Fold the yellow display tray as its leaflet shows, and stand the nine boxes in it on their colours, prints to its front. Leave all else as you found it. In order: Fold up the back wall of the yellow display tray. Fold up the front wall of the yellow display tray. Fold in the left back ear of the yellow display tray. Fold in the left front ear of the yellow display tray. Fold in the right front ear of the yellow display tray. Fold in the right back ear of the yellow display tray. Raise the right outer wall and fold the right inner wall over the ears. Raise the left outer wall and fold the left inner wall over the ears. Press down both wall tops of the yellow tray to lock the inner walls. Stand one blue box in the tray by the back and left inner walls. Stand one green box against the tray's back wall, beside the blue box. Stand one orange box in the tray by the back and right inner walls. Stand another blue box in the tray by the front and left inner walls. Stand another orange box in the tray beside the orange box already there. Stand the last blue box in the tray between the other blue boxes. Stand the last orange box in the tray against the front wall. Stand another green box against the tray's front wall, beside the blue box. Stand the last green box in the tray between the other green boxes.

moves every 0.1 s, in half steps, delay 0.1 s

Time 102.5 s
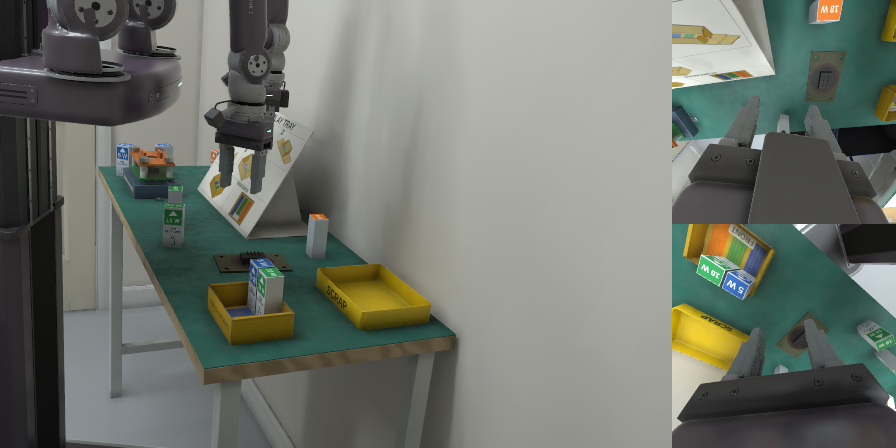C517 R463581566500600500407500537053e449456557 L467574633500600500512500401062e457448632

B502511519
B504518529
B505524538
B505529547
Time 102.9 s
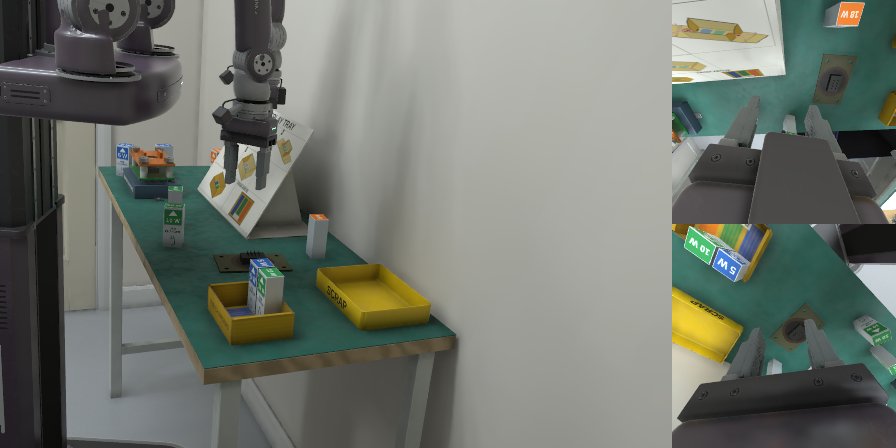C517 R465581576500600501405500531053e451456565 L464574643500600500518500402062e455448640

B505533555
R496498500 B506537562
B506541567
B506544572
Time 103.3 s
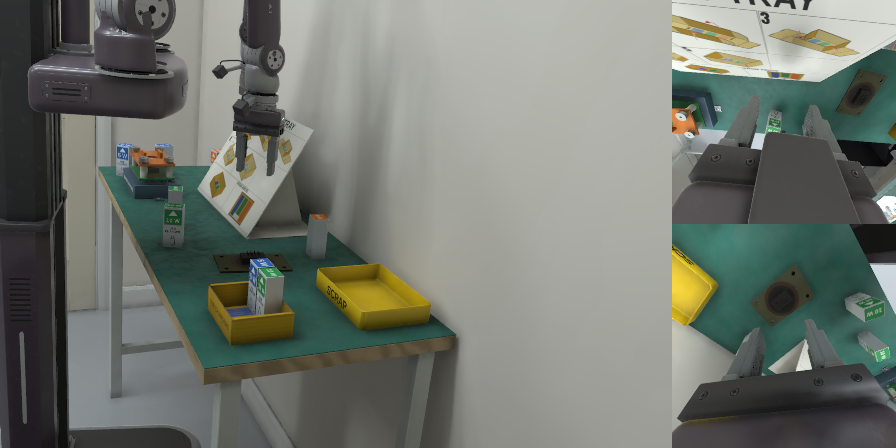C517 R466581604500600500401500514053e454456589 L454574671500600500535500406062e446448664

B507546576
B507548579
B507549580
B507548580
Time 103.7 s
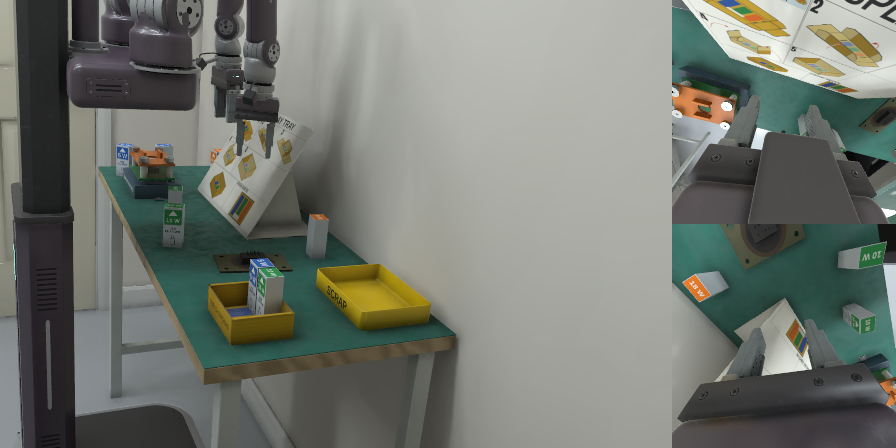C517 R461581643499600500400499491053e452456624 L433574705500600500556500417062e428448695

B507547578
B506546576
B506543572
B506540567
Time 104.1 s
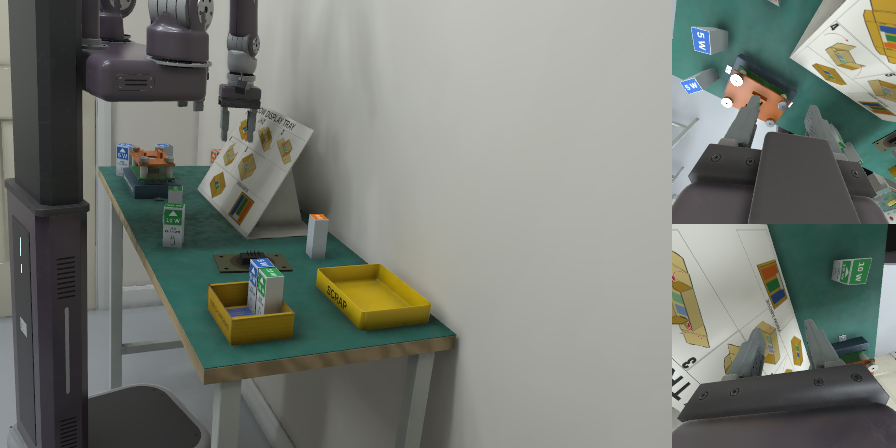C517 R446581678500600500405500468053e442456658 L404574732500600500574500433062e401447722

B506537560
B506532553
B505527545
B504522537
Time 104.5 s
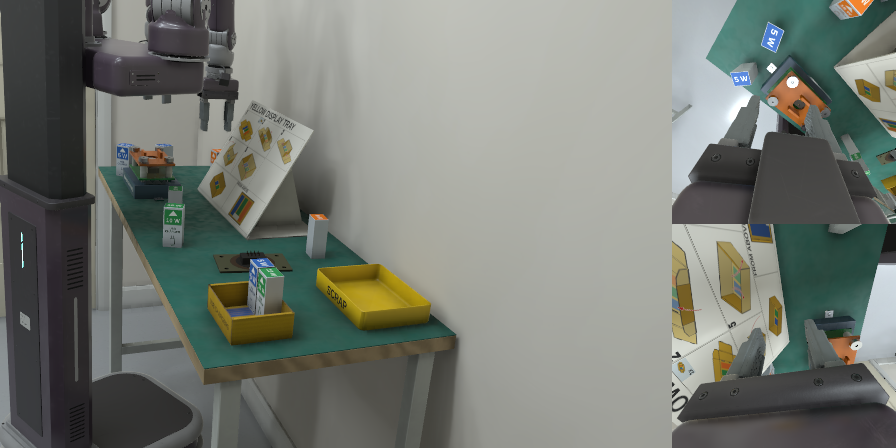C517 R429581702500600500413500451053e428456683 L379575748501600500585499447062e376447738

B503516527
B502510517
B501505507
hold
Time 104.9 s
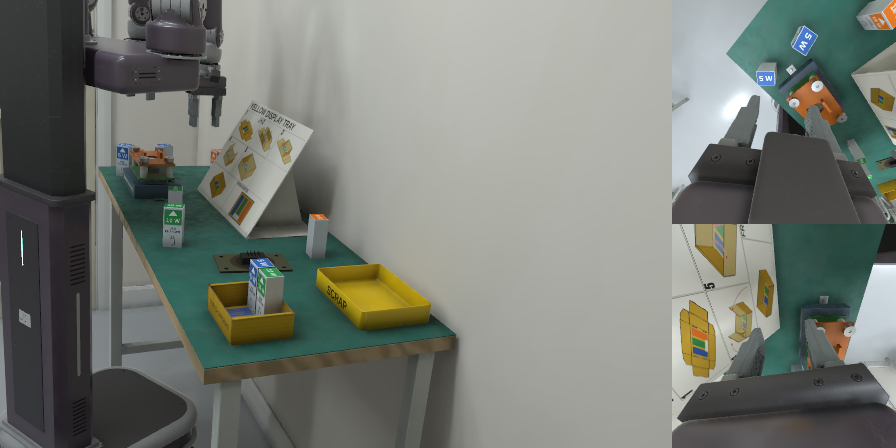C517 R422581711500600500416500445053e421456694 L368574753501600500588500453062e364447744

hold
hold
hold
hold
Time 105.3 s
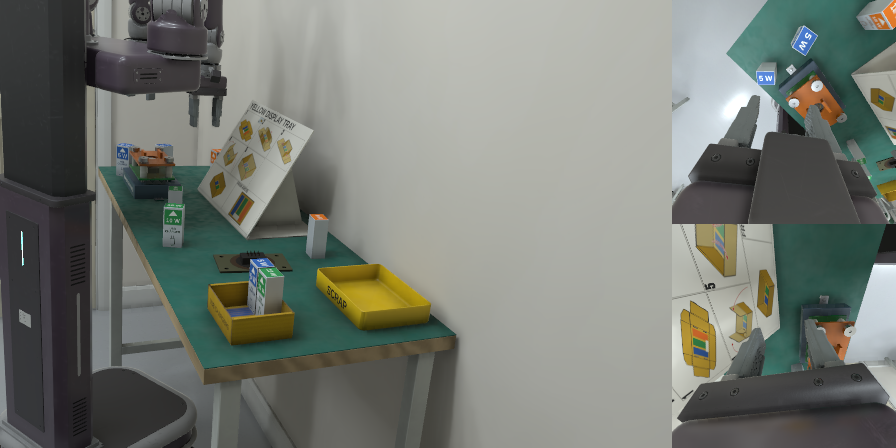C517 R422581711500600500416500445053e420456694 L368574753500600500588500453062e364448744

R484506544 L493514499500498500500
R473512588 L489530500500494500500
R475514607500502500500 L486536502500494500500
R484514609 L483536501500494500500
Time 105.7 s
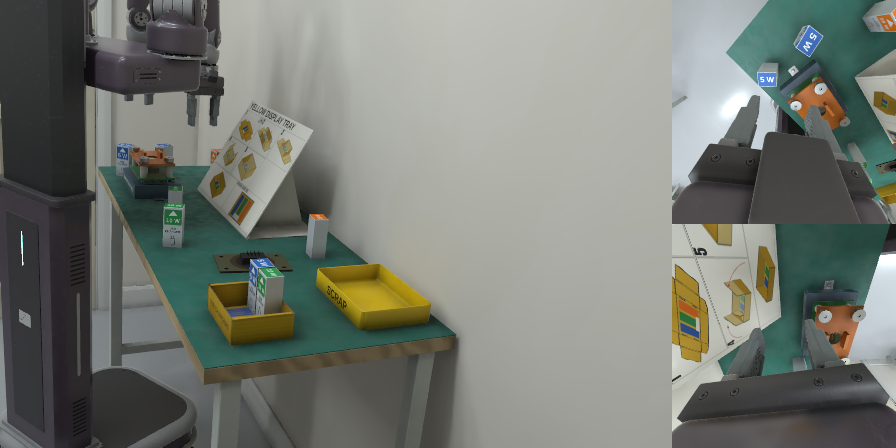C517 R418583723500600499416499445053e418459698 L367579753500600500589500455062e363451745

R498514610499502498500 L485534500500492500500
R512514608496500495500 L487534499500492500500
R526514604496500495500 L487534499502494499500
R535516600496502495500 L487534499503494501500
